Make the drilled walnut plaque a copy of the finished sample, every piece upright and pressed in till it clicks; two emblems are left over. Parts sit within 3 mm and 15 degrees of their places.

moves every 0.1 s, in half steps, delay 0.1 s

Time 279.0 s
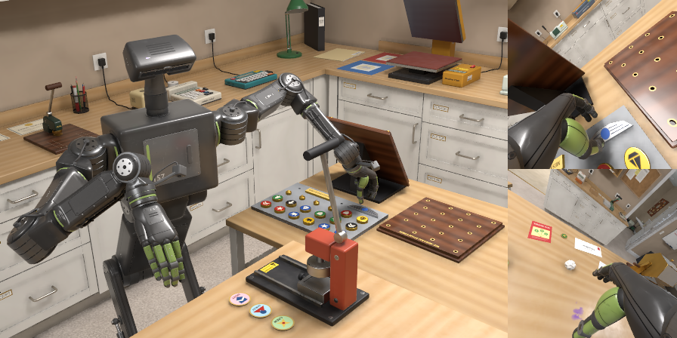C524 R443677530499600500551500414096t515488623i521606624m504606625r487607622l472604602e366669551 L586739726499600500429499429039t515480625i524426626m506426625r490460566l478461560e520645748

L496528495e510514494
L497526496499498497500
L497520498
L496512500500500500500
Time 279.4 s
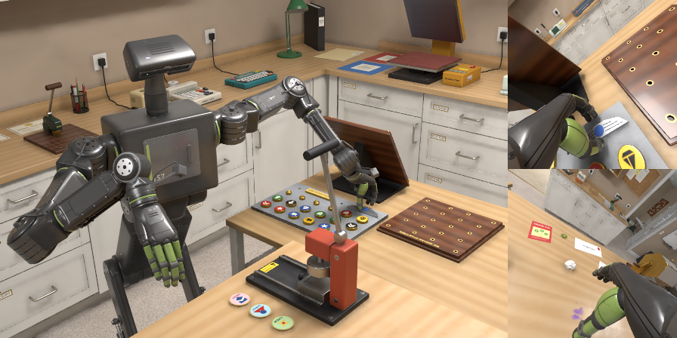C524 R443677530499600500551500414096t515488623i521606624m504606625r487607622l472604602e366669551 L586745725500600499430499429039t515480625i524426626m506426625r490460566l478461560e523648747

L497506501
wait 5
L497496501
hold
hold
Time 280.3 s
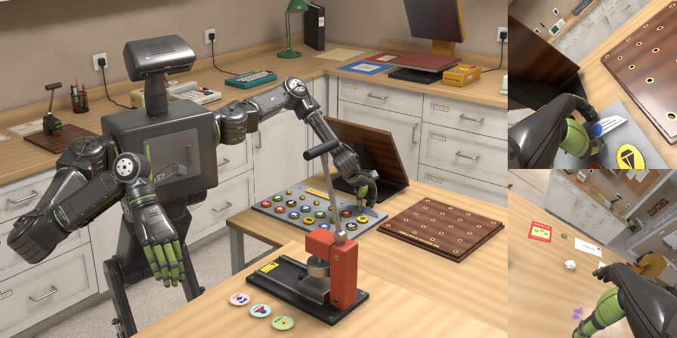C524 R443677530499600500551500414096t515488623i521606624m504606625r487607622l472604602e366669551 L586746726500600499430499429039t515480625i524426626m506426625r490460566l478461560e524648746

hold
L497500501
L497502501
L498504499
L498504499
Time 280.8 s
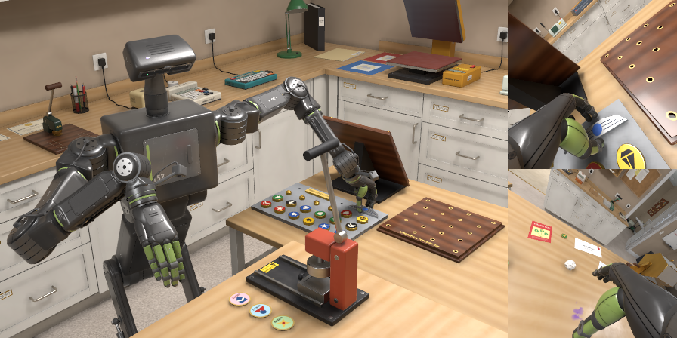C524 R443677530499600500551500414096t515488623i521606624m504606625r487607622l472604602e366669551 L585747726500600499430499429039t515480625i524426626m506426625r490460566l478461560e524648746

L497504501
L499504502
L497498501
hold
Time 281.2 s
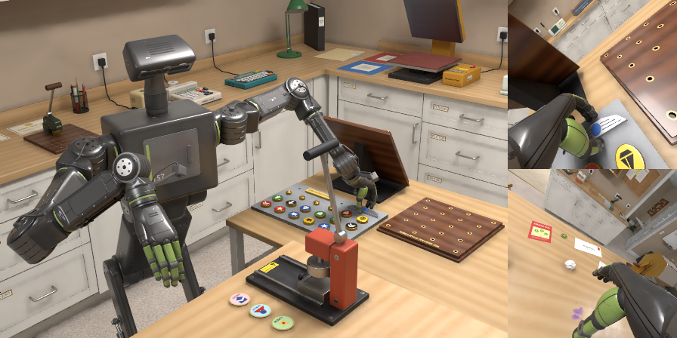C524 R443677530499600500551500414096t515488623i521606624m504606625r487607622l472604602e366669551 L586748726500600499430499429038t515480625i524427625m506426625r490460566l478461560e525648745

hold
hold
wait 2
L498498499501500498500
L498500499
